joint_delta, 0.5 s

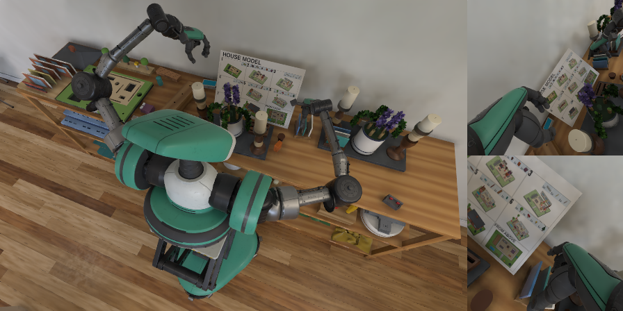R joints 87 63 -68 96 75 -62 24, 616 -271 911, -1 11 -99, 98 19 1, 72, tips 15 -12 123, 15 106 124, 6 43 75, -10 40 66, -21 39 60. L joints 148 53 -95 95 108 -81 19, 509 175 1201, 4 0 -100, -89 46 -4, 38, tips 15 -21 124, 24 -73 125, 6 -74 125, -10 -40 66, -22 -39 59. Torso joints 174. Base. Camera -168 -256 1815, 45 20 -87, 37 -93 -2

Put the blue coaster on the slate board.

R478503467504480553513499t500500500i500500500m500500500r500500499l499500499 L499500499501500501500500t500500500i500500500m499501500r500500500l500500500 B500500500
